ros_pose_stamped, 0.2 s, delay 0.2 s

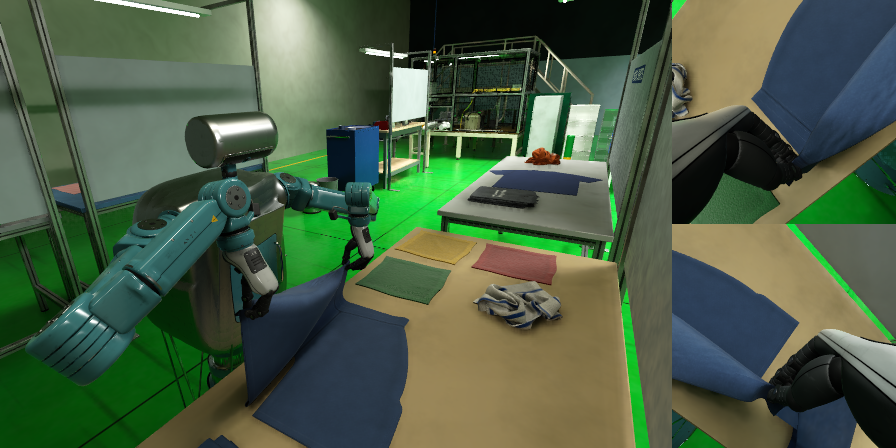R 319 -234 1048, -41 6 -91, 90 -13 -41, 0, tips 15 37 125, 22 51 126, 6 50 125. L 334 191 949, -58 8 -81, -80 12 58, 1, tips 16 -35 125, 21 -51 126, 7 -51 125. Base. Camera 740 -702 1435, -42 84 -34, 90 43 -3
right_pose: {position: {x: 0.3185, y: -0.2339, z: 1.0484}, orientation: {x: -0.739, y: -0.640, z: 0.138, w: 0.159}}
right_gripper: {position: 0.0000}
right_thumb: {thumb_x: 0.0155, thumb_y: 0.0373, thumb_z: 0.1252}
right_index: {index_x: 0.0217, index_y: 0.0514, index_z: 0.1260}
right_middle: {middle_x: 0.0057, middle_y: 0.0502, middle_z: 0.1254}
left_pose: {position: {x: 0.3338, y: 0.1911, z: 0.9486}, orientation: {x: 0.622, y: -0.721, z: -0.232, w: 0.201}}
left_gripper: {position: 0.0009}
left_thumb: {thumb_x: 0.0163, thumb_y: -0.0353, thumb_z: 0.1251}
left_index: {index_x: 0.0215, index_y: -0.0510, index_z: 0.1258}
left_middle: {middle_x: 0.0072, middle_y: -0.0514, middle_z: 0.1248}
base: {forward: 0.0000, left: 0.0000, turn_left: 0.000}

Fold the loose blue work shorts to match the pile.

right_pose: {position: {x: 0.3517, y: -0.2382, z: 1.0404}, orientation: {x: -0.732, y: -0.634, z: 0.164, w: 0.189}}
right_thumb: {thumb_x: 0.0202, thumb_y: 0.0785, thumb_z: 0.1025}
right_index: {index_x: 0.0178, index_y: 0.0236, index_z: 0.1111}
right_middle: {middle_x: 0.0050, middle_y: 0.0375, middle_z: 0.1178}
left_pose: {position: {x: 0.3517, y: 0.1884, z: 0.9461}, orientation: {x: 0.614, y: -0.711, z: -0.259, w: 0.224}}
left_gripper: {position: 0.0000}
left_thumb: {thumb_x: 0.0200, thumb_y: -0.0754, thumb_z: 0.1042}
left_index: {index_x: 0.0179, index_y: -0.0238, index_z: 0.1111}
left_middle: {middle_x: 0.0052, middle_y: -0.0402, middle_z: 0.1186}
base: {forward: 0.0001, left: 0.0000, turn_left: 0.000}
